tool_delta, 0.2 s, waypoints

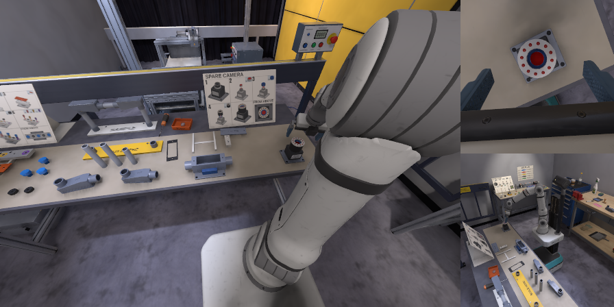R 312 441 501, 7 94 34, 98 0 -20, 110. Base. Head -10 48. Camera 597, 0 74 67, 100 0 0

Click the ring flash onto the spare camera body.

R501499478500500500500 B500500500
